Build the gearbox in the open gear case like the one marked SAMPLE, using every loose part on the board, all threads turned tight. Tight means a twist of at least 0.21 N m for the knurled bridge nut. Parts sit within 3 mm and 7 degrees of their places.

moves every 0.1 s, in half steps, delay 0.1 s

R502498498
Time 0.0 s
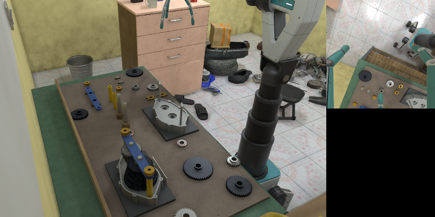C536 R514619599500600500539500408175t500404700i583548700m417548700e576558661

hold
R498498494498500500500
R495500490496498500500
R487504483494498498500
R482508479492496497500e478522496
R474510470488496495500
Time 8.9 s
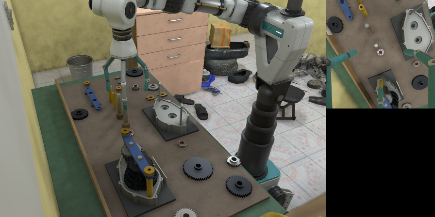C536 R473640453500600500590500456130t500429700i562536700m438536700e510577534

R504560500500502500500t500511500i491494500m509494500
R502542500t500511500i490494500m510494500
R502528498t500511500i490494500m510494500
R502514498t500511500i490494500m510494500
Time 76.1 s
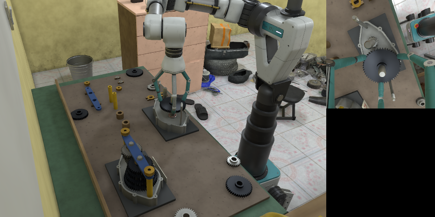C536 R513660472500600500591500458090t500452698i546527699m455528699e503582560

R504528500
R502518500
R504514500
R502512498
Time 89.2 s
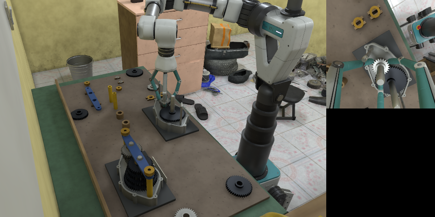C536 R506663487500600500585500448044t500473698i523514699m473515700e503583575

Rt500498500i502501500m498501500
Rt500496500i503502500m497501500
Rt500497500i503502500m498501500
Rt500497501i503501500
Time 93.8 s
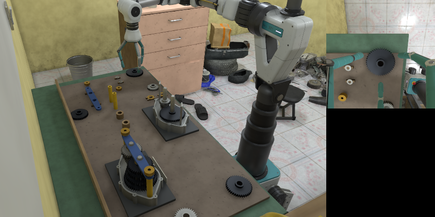C536 R464672578500600500600500497102t500443700i550529699m451529700e532593637

hold
R502516496
R502534496
R504542496
R502536498
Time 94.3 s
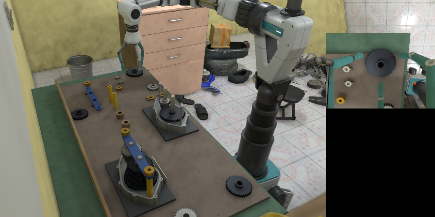C536 R464677578500600500600500497102t500443700i550529699m451529700e531594636

R504522498
hold
hold
Rm499500500
hold
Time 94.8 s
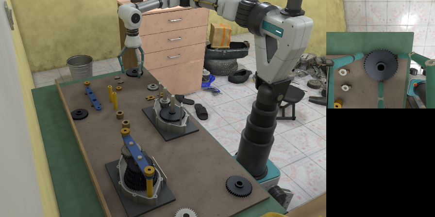C536 R464679578500600500600500497101t500443700i550529699m451529699e531595636

hold
Rt500505500i494497500m505497500
Rt500511500i490494500m509494500
Rt500512500i489494500m510493500
Rt500512500i489494501m510494501
Rt500509499i489493500m509494500
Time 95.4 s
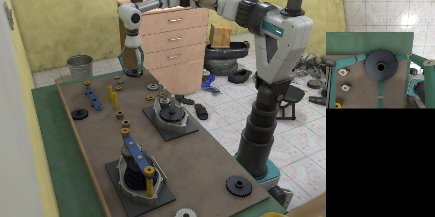C536 R464679578500600500600500497087t500452700i545526700m457525700e531595636

Rt500527495i464479493m533481493
Rt500544488i443467480m554469481
Rt500548485i436462474m559466476
R504492498
R504478496t500549486i437461474m560464475
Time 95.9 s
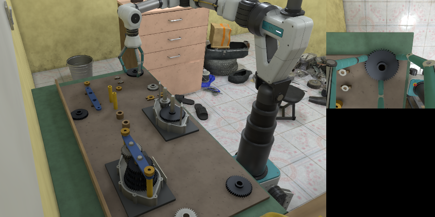C536 R464679578500600500600500497080t500456698i543526699m461524699e531595636

R509460485t500548486
R519442463500498502500
R533434434500496500500
R545430407500492500500i437460473m561465474e476476474
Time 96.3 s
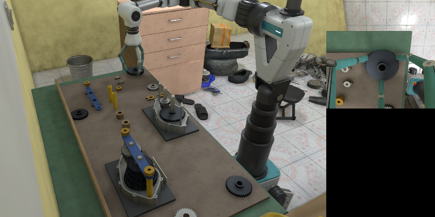C536 R465674575500600500600500498080t500457698i542526699m461524699e530594635

R553432392500490500500
R555430384500490500500
R557434384500488500500
R555434382500488500500
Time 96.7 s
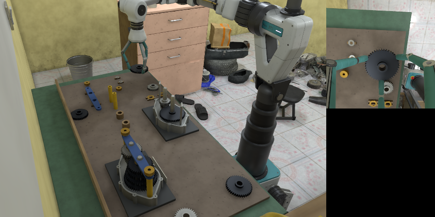C536 R474663557500600500600500503080t500457698i543526699m461525699e524589629

R557436382500488500500e456468440
R557436382500488500500
R557436384500488500500
R557436384500488498500t500548485i436462473m559463474
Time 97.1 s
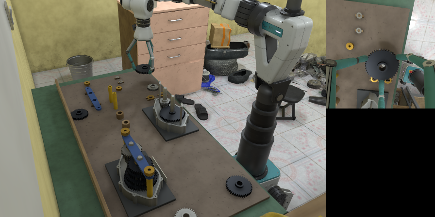C536 R483653537499600500599501510080t500457698i543526699m461525699e517584617

R557436384500486498500
R557436384500486500500
R557442382498486500500e469464407
R560452378498488500500e471468404
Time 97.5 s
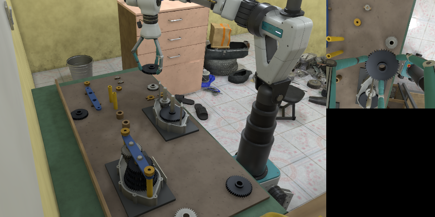C536 R492643518500600501598500518080t500457698i542527699m461524699e510578601

R560466376500488500500e474472398
R562480372500488500500i437460473m561464474e477478388
R562492372500488500500e481486388
R564498373498490500500e487488387
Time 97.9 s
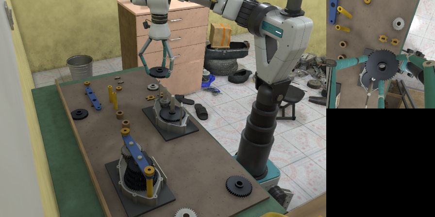C536 R502638497500600501597500525080t500457698i543526699m461525699e506573582

R559502380498492500500
R552504394498492500500
R541512417500494500500
R528518446
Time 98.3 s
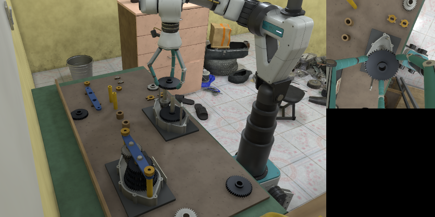C536 R511640477500600500595500530080t500457698i543526699m461525699e505572564

R516518471
hold
hold
R504496500
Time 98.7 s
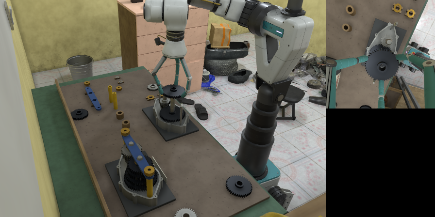C536 R513643472500600500595500531080t500457698i543526699m461525699e505573560

hold
hold
R500506494
R499518492500502500500
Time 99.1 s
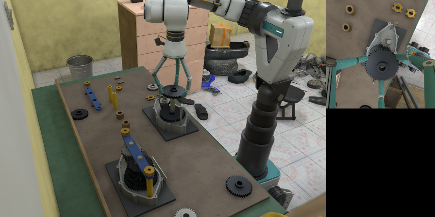C536 R514643472500600500595500531080t500457698i543526699m461525699e505573560

R499530492500506500500
R500536496
R502550498500506500500
R504562500
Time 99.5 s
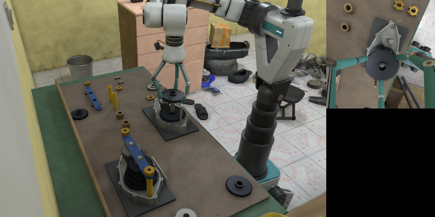C536 R513649471500600500596500529080t500457698i543526699m461525699e504577559

R504564498
R504554498500502500500
R504538498
R504526500
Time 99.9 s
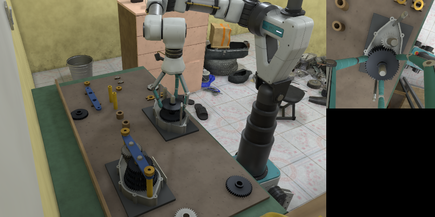C536 R513659471500600500596500527080t500457698i543526699m461525699e503582559

R504518500
R502514500
R502508498m561465474
hold
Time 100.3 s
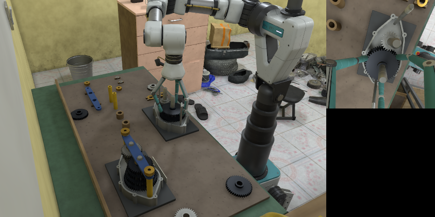C536 R513663471500600500596500527080t500457698i543526699m461525699e503584559

hold
R504500500t500547486i436462474m558463475
Rt500534493i450470485m544471486
Rt500508500i480487498m515488498
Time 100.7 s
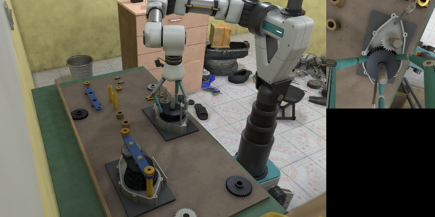C536 R513664471500600500596500527080t500457698i543527699m461525699e503584559

R502500498t500489502i503500501m494502501
Rt500488501i506502500m491504500
R500500498500500502500t500488501i506502500m491505500
Rt500495500
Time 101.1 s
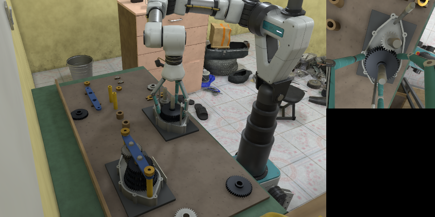C536 R513664471500600500596500527098t500444700i548528700m452528699e503584559

Ri501500500m499501500
R504494500t500502500m501499500
R504482498i499500500
R502466498
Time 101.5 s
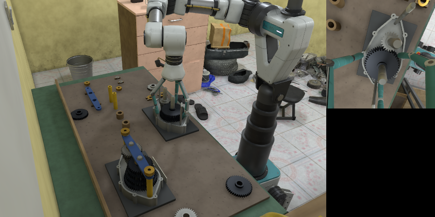C536 R513663471500600500596500527100t500444700i549528700m451528699e503583559

R502438498
R502416498
R504406500e508452505
R504410500e510454505
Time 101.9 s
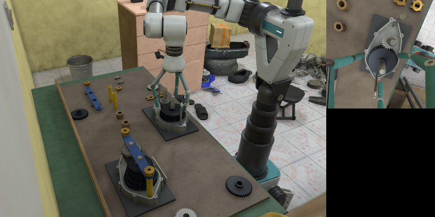C536 R513651471500600500596500527100t500444700i549528700m451528699e504578559

R504430500
R502450498
hold
hold
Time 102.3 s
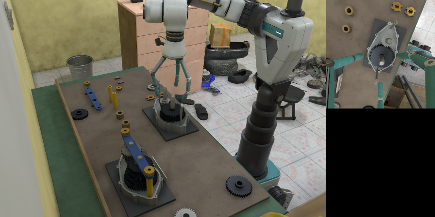C536 R513642471500600500596500527100t500444700i549528700m451528699e505572559

hold
hold
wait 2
R497494518t500505500i495497500m505497500
R491492541t500511500i490494500m510495500
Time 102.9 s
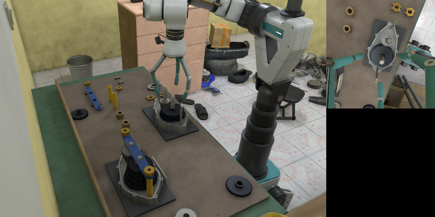C536 R513641471500600500596500527097t500445700i548528700m452527699e505572560

R480492573t500512500i490494500m511494500
R472498598500498500500t500501500i499499500m501499500
R465502614t500513498i484491498m516491498
R465506622t500503500i498499500m502499500
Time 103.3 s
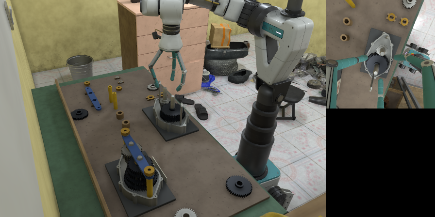C536 R508641486500600500596500528075t500455699i538522699m462522699e505574575

R465520620500498500500t500504500i497498500m503498500
R467538616e519530614
R467558610502496500500e522536610
R470566604e526538600
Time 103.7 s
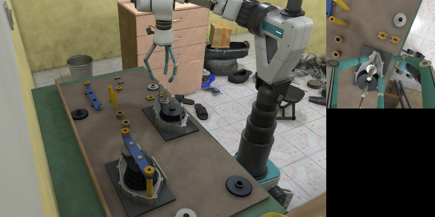C536 R501646506500600499596500529068t500459700i535520699m465520699e508578595

R472574602502496500500e529544595
R470574602e535542595
R472574602
R472572600500498500500
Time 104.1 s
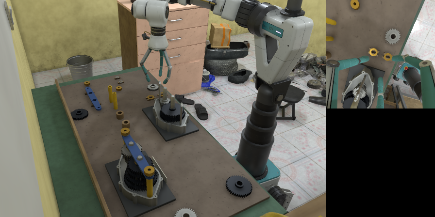C536 R496659524500600500595500530068t500459700i535520699m465520699e513585611

R475566588
R478556577
R484540557
R489526539
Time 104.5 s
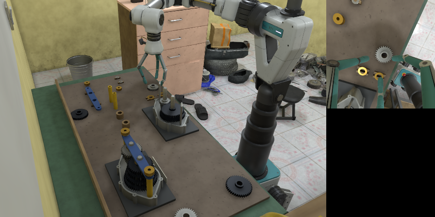C536 R492670538500600499595500531068t500460700i535520699m465520699e519591622

R494514522
R499504508
hold
hold
